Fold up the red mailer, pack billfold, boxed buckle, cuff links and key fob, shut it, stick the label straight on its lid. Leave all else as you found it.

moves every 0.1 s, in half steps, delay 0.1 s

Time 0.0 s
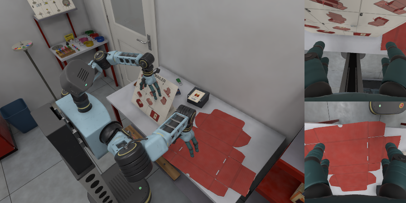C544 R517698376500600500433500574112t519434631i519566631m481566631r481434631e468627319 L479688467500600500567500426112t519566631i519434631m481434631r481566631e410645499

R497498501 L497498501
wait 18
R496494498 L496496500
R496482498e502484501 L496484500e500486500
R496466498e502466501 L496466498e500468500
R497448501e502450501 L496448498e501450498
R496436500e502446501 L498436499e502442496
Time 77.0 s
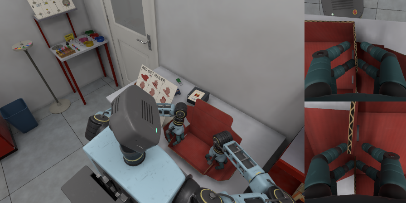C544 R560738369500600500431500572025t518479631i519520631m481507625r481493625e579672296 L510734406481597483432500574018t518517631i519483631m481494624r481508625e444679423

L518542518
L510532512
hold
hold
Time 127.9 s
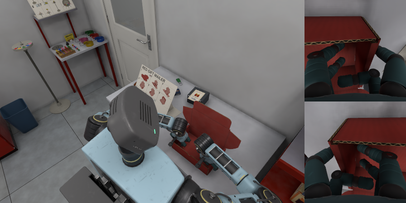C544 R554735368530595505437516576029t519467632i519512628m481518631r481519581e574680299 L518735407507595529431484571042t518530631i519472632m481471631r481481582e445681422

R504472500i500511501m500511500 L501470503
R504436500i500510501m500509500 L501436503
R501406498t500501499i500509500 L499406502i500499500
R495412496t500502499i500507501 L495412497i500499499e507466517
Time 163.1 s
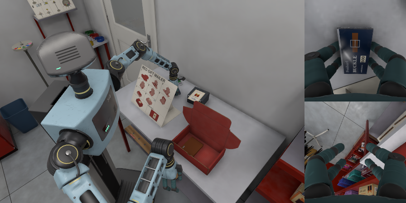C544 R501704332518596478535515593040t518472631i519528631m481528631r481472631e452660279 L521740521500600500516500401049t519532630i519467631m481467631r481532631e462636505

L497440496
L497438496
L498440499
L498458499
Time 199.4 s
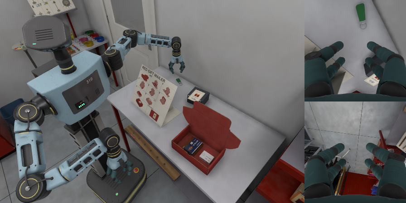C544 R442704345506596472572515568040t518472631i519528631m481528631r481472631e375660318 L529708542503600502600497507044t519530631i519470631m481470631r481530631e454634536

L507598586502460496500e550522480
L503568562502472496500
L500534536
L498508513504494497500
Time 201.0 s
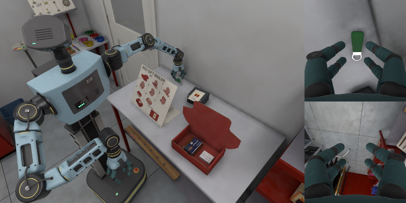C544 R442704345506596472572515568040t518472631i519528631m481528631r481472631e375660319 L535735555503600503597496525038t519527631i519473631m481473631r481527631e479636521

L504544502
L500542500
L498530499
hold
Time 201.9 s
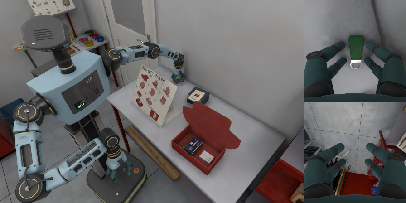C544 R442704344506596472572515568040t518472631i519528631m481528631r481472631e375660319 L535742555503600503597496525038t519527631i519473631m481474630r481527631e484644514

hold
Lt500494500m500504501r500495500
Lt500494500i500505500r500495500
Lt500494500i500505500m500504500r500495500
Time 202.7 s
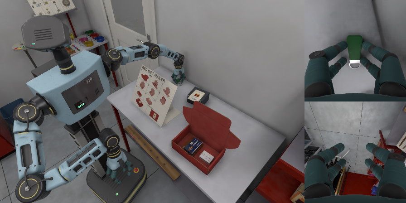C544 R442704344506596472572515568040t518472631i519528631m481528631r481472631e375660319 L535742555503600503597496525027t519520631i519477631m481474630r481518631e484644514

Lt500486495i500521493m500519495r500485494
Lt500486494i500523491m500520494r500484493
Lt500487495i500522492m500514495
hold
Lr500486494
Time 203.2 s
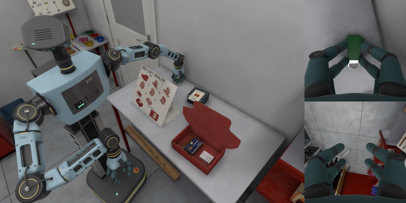C544 R442704344506596473572515568040t518472631i519528631m481528631r481472631e375660319 L535742555503600504597496525023t519517630i519478631m481480630r481515630e484644514

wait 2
L500494500
L498478499e487468527
L493460496498498499500e471448546
L487446489
L483436485
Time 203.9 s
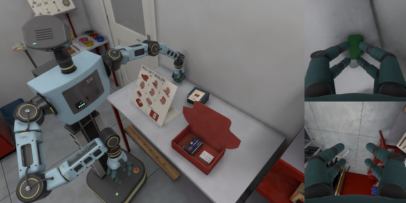C544 R442704345506596472572515568040t518472631i519528631m481528631r481472631e375660319 L535739555503600503596496526017t519515630i519482630m481484629r481512629e481637520

L482432482t500489496i500516494
L486442487
L490462493
hold
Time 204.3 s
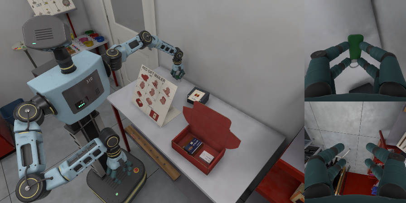C544 R442704345506596472572515568040t518472631i519528631m481528631r481472631e375660319 L533729553504600503596496526016t519515630i519483630m481484628r481512629e471631528

hold
hold
hold
hold
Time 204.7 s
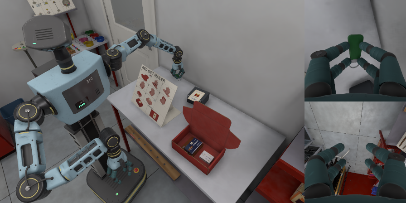C544 R442704345506596472572515568040t518472631i519528631m481528631r481472631e375660319 L533728553503600503596496526016t519515630i519483630m481484628r481512629e470631528

hold
L497498496
L495498496
L495498496
hold
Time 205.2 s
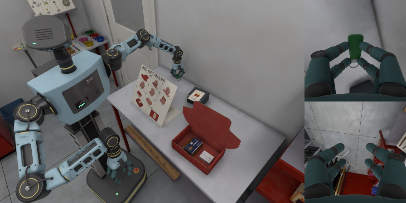C544 R442704345506596472572515568040t518472631i519528631m481528631r481472631e375660319 L533728552503600503596496526016t519515630i519483630m481484628r481512629e470631529

Lt500488494m500509497
hold
hold
L498456481500508500500
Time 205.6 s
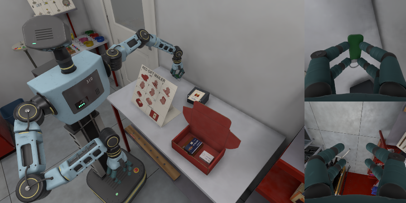C544 R442704345506596472572515568040t518472631i519528631m481528631r481472631e375660319 L532728552503600503596496526017t519515630i519482630m481484629r481512629e470631529

L499414466500518500500
L500378453500524500500
L500368449501528498500t500495498i500513495m500510496r500487494
L500372440500530500500t500497500i500509497m500508497r500491496
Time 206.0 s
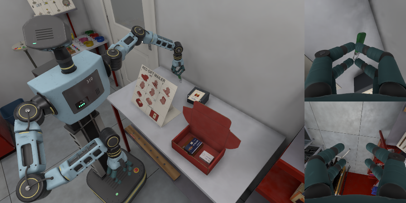C544 R442704345506596472572515568040t518472631i519528631m481528631r481472631e375660319 L533712546504600503599496515000t518506626i519493626m481491626r481504626e461625533

L501380429502536501500m500507498r500493498
L501402429501536503500t500505505i500495505m500496505r500506506
L500438451t500504504i500496504r500506505
Lt500502503i500498503m500498503r500503504
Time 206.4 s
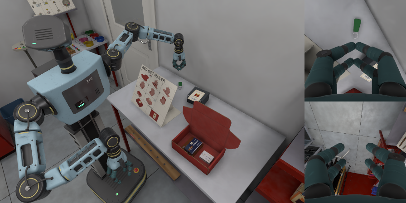C544 R442704344506596472572515568040t518472631i519528631m481528631r481472631e375660319 L533695535504600503600496496002t518510630i519491630m481489630r481507630e457621535

L497492492t500497501i500502501m500502501r500498501
Li500503501m500504501
L497498501500500500500i500501500m500502500r500499500
L497510505t500515500i500485500m500488500r500517500
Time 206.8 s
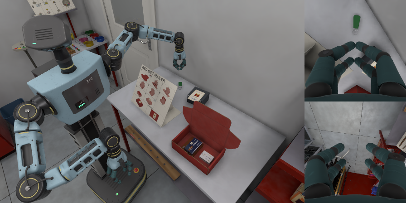C544 R442704345506596472572515568040t518472631i519528631m481528631r481472631e375660319 L534694534504600503600497495000t518507631i519492631m481490631r481506631e457621534

L499532511500502500500t500522500i500476500m500478500r500526500
L503550517499504502500t500522500i500478500
L506560521499506502500
L506562521499506502500
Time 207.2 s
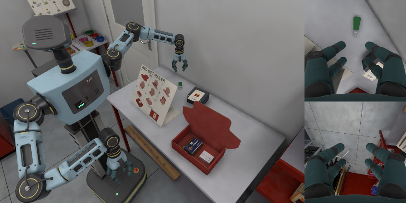C544 R442704345506596472572515568040t518472631i519528631m481528631r481472631e375660319 L534701536503600502600498493044t518530631i519470631m481470631r481529631e460622534

L503562521
L503562521499504502500
L503560521499504502500
L506562521499506502500
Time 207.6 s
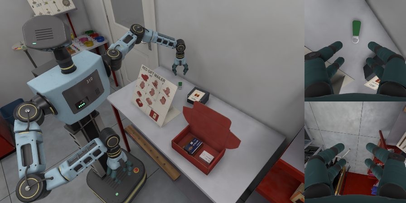C544 R442704345506596472572515568040t518472631i519528631m481528631r481472631e375660319 L535712540501600501600499491048t518532631i519468631m481468631r481532631e465625531

L506562521500506500500
L506562521500506500500
L503560521500506500500
L503546517
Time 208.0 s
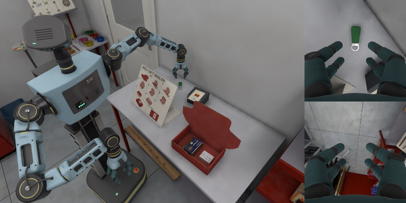C544 R442704345506596472572515568040t518472631i519528631m481528631r481472631e375660319 L537723543500600500599500487048t518532631i519468631m481468631r481532631e472629527

L499526511500502500500
hold
L497500501
hold
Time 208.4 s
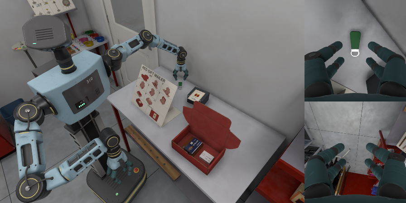C544 R442704345506596472572515568040t518472631i519528631m481528631r481472631e375660319 L537726545500600500599500486048t518532631i519468631m481468631r481532631e474631525

hold
L496520498t500499500i500501500m500501500
L495542497t500493499i500510498m500510498r500491499
L495556496t500497500i500503500m500503500r500497501
L497556496501502498500t500492498i500512497m500512497r500488498
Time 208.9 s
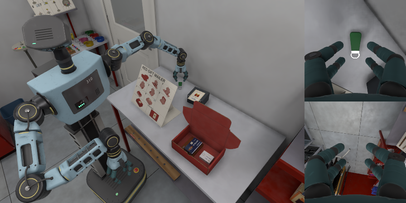C544 R442704345506596472572515568040t518472631i519528631m481528631r481472631e375660319 L537732544500600500599500486039t518528631i519473630m481474631r481527631e477633523

L498548499t500502500i500498500m500497500r500502500
L497540501r500503500
L497536501t500504501i500495501m500494501
L498532499i500497501
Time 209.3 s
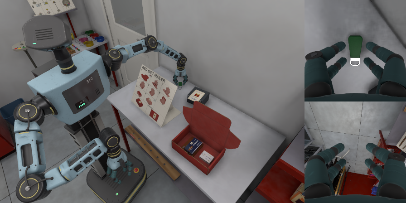C544 R442704345506596472572515568040t518472631i519528631m481528631r481472631e375660319 L537740544500600500599500485040t518529631i519472630m481472630r481528631e481638519

L498522499
hold
hold
hold
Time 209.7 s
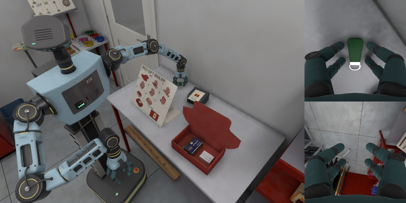C544 R442704344506596473572515568040t518472631i519528631m481528631r481472631e375660319 L537742544500600500599500486041t518529631i519472631m481471631r481529631e483640517

Lm500499501
Lr500500501
Lt500495500i500504500m500504500r500496500
hold
Lt500495500i500505500r500495500
Lt500495500i500504500m500504500r500495500
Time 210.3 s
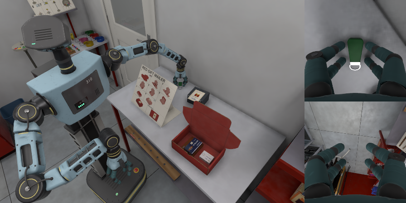C544 R442704344506596472572515568040t518472631i519528631m481528631r481472631e375660319 L537742544500600500599500486034t518525631i519475631m481474631r481526631e483640517

Lt500495500i500504500m500504500r500495500
Lt500495500i500504500m500499500
Lt500495500i500504500r500495500
L496504498t500495500i500504500
Lt501500500i500499500r500496500
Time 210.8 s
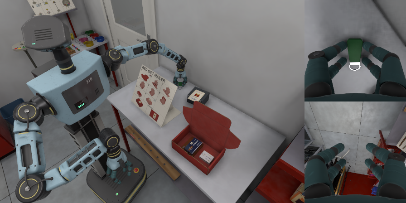C544 R442704344506596472572515568040t518472631i519528631m481528631r481472631e375660319 L537742544501600501599499486028t518521631i519477631m481474631r481521631e483640517

Lt500501500r500496500
Lr500496500
Lr500496500
Lr500496500
Lr500495500
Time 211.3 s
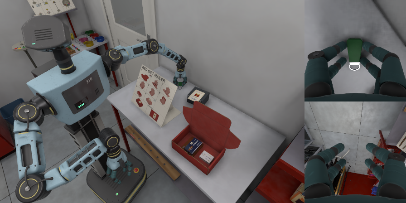C544 R442704344506596472572515568040t518472631i519528631m481528631r481472631e375660319 L537742544501600500599499486029t518521631i519476631m481473631r481518631e483640517

hold
Lt500497499i500504499m500503500r500497499
Lt500492498i500511497m500511498r500490496
Lt500488496i500518494m500518495r500483493
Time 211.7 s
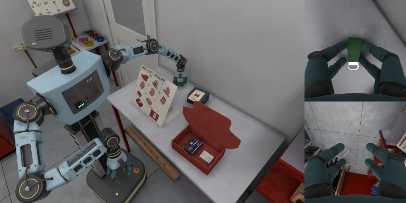C544 R442704344506596472572515568040t518472631i519528631m481528631r481472631e375660319 L537742544501600500599499486028t518520631i519477631m481474631r481516631e483640517

Lt500488496i500520494m500518495r500484493
Lm500515496
Li500519494
Lt500489496m500514496
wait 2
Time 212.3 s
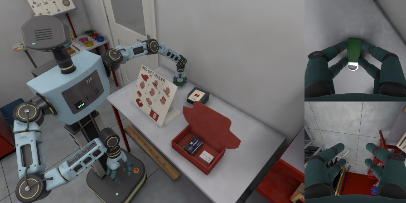C544 R442704345506596472572515568040t518472631i519528631m481528631r481472631e375660319 L537742544500600501599500486025t518518630i519478630m481478630r481513630e483640517

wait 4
L499496497
L499484497
L499466497
L496446500
L494432499
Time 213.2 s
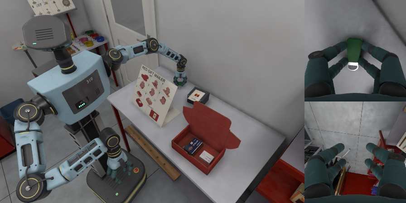C544 R442704345506596472572515568040t518472631i519528631m481528631r481472631e375660319 L537740544500600500599500485025t518518630i519478630m481478630r481513630e480637520

L494428499i500520493m500514495r500486494
L496440498
L498462499
hold
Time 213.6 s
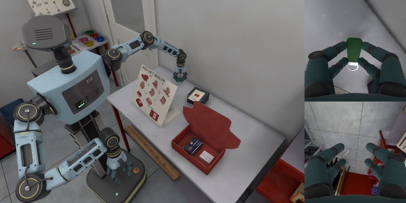C544 R442704345506596472572515568040t518472631i519528631m481528631r481472631e375660319 L537729544501600501599499485025t518518630i519478630m481478630r481513630e475631525

hold
hold
hold
L497460488499504502500
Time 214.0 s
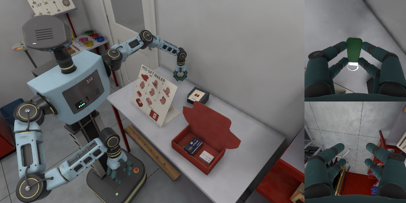C544 R442704345506596472572515568040t518472631i519528631m481528631r481472631e375660319 L537728544500600500599500485025t518518630i519478630m481478630r481513630e475631525

L496420476499510502500
L496388467500514500500
L496378462500516500500e447474532
L497380456500520500500
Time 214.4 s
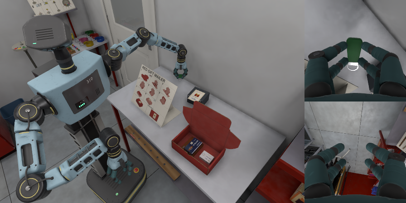C544 R442704345506596472572515568040t518472631i519528631m481528631r481472631e375660319 L537716541500600500598500480025t518518630i519478630m481478630r481513630e467626530

L498382445498524499500
L497390434500530500500
L497394420499536502500
L495402409499542502500
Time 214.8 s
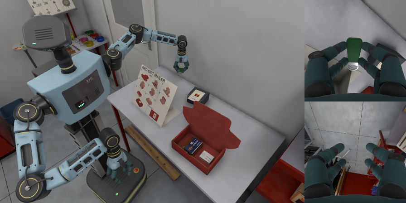C544 R442704345506596472572515568040t518472631i519528631m481528631r481472631e375660319 L537696531501600501594499466025t518518630i519478630m481478630r481513630e461623533

L495408400499546502500
L495416395499550502500
L496422394499552502500
L494424393497552501500
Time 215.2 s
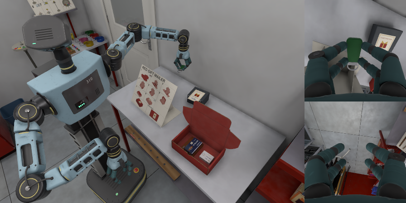C544 R442704345506596472572515568040t518472631i519528631m481528631r481472631e375660319 L537681515500600501582500443025t518518630i519478630m481478630r481513630e462622532

L494426393497550501500
L495428391497550501500
L495432391499550502500
L495440391499550502500
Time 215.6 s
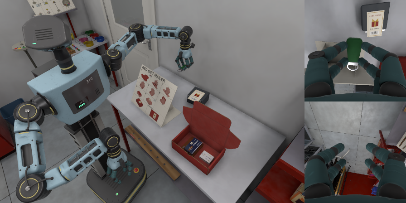C544 R442704345506596472572515568040t518472631i519528631m481528631r481472631e375660319 L536669497500600500562500422025t518518630i519478630m481478630r481513630e468623529

L495448391500550500500
L494458388500550500500
L494464388500550500500
L493474387499550502500
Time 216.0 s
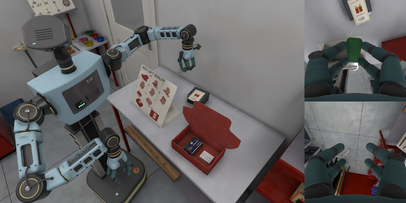C544 R442704345506596472572515568040t518472631i519528631m481528631r481472631e375660319 L536661479500600501537500407025t518518630i519478630m481478630r481513630e478626522

L493482387497550501500
L493488386498550499500i500520492r500487495
Re502500501 L493492386498550499500e557510430
L493494386500550500500
